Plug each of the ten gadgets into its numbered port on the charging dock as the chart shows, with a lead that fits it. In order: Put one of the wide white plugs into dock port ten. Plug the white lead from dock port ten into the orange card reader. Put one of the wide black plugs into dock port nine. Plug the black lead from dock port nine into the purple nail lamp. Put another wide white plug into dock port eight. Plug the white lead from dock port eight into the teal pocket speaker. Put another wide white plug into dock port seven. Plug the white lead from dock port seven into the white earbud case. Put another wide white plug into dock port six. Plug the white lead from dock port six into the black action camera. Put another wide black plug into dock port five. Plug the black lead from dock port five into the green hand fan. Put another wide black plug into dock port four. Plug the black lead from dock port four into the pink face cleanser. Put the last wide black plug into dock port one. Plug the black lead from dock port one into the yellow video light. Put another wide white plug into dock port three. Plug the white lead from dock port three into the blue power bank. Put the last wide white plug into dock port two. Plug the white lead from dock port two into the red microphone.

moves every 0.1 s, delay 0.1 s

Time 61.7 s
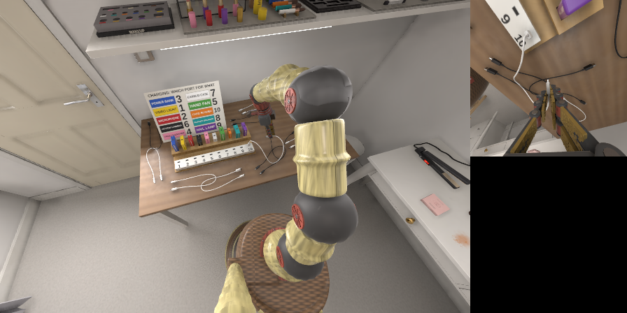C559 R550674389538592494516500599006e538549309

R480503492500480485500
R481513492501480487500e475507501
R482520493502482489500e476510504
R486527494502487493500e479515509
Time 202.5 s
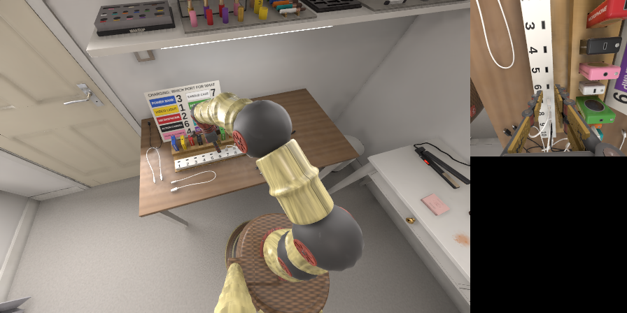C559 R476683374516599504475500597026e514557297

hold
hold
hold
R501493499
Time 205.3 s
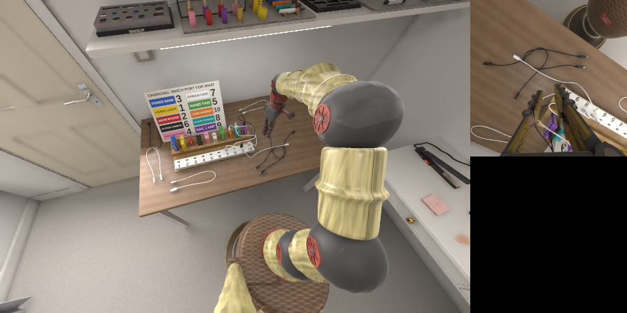C559 R547662386499600499440499420026e548545292

R539513506500467499500
R538515505500467500500
R536516505501468500500
R532517504501469500500
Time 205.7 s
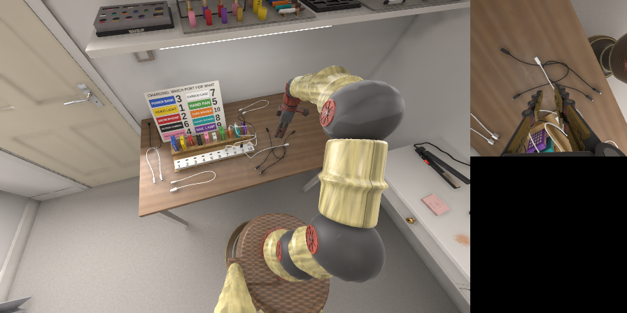C559 R564669389499600499484499401026e553548297

R527518504501472499500
R520518502500478499500
R514516501500485499500
R508511501501492499500
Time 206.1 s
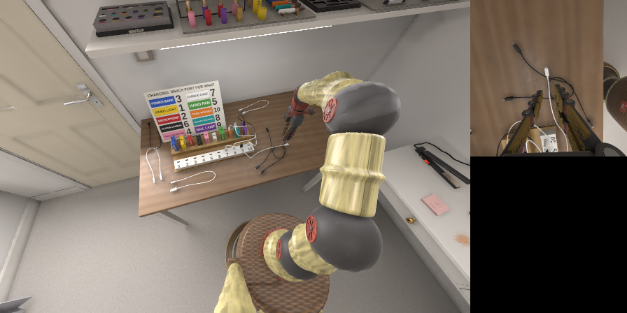C559 R574677391499600499520499402026e558552303

R504506500
hold
hold
Re499510501
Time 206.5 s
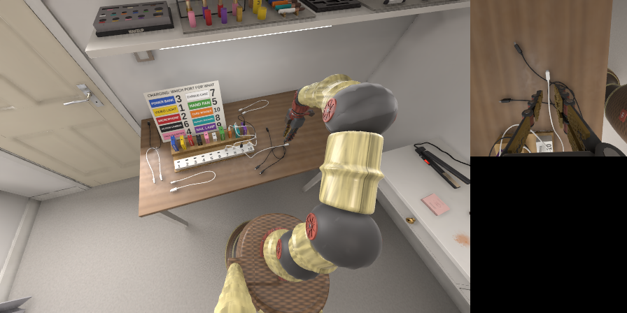C559 R576680391500600500525500403026e559554304

hold
hold
R504500500
R508504501
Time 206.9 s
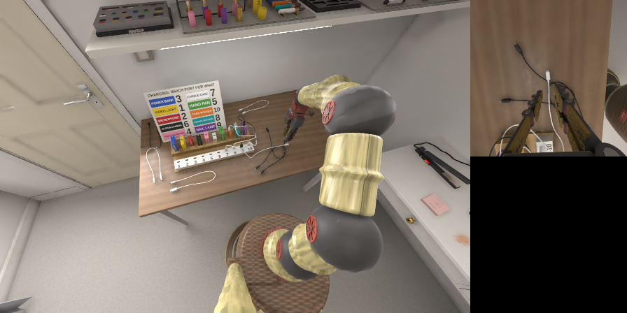C559 R576680391500600500525500403027e559554304

R515511503500499501500
R519517505500498501500
R519522505500498500500
R515525504
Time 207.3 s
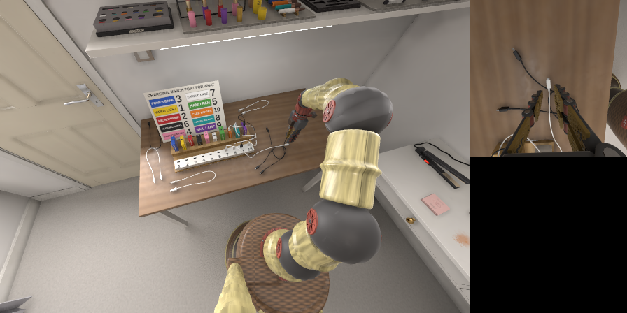C559 R582686393499600500526500403026e562558307

R509524502
R505521500
R502515499
R501511499
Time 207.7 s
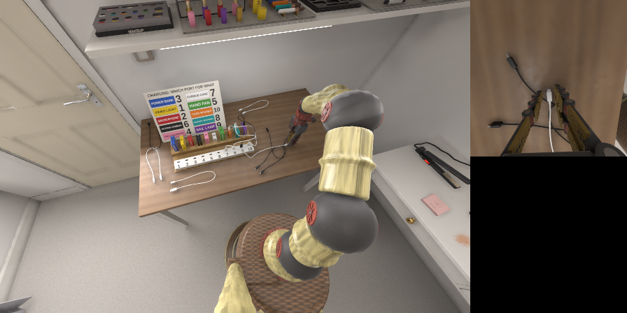C559 R586697394500600499527500404026e565563312

R500506500
R499503499
R497500498
R495500497
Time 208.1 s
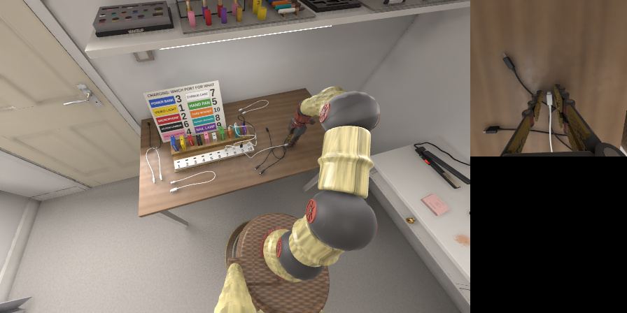C559 R586699394500600500527500404026e565565314

R492500497
R490499496
R488499495
R488499496
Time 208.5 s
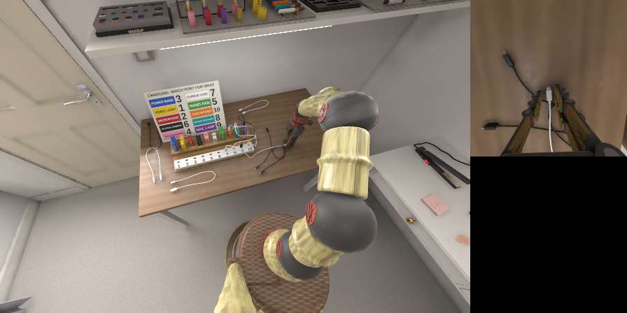C559 R583700393500600500527500404026e564565313

R490499497
R493499497
R497500498
R499501498
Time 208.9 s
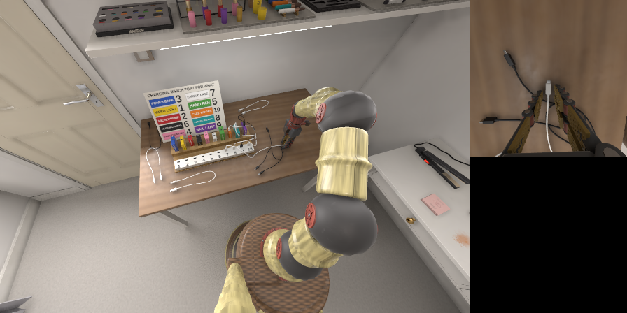C559 R579700392500600500527500404027e562564313

hold
hold
R500499499
R500498499500499500473
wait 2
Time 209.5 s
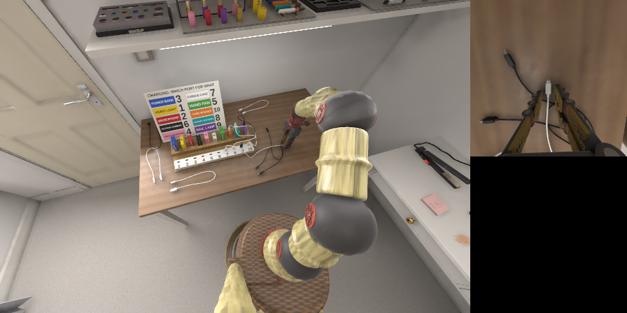C559 R579700392500600500527500404026e562564312

hold
hold
hold
hold
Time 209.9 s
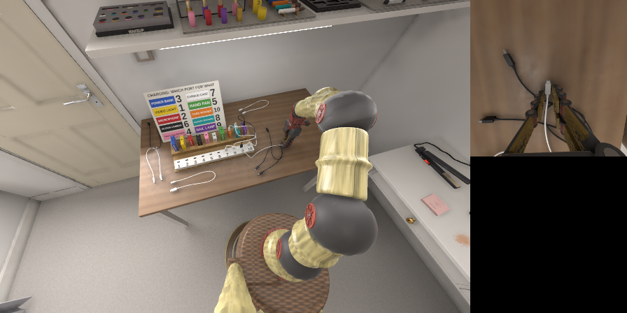C559 R579700392500600500528500404013e562564312

hold
hold
R500498499
hold
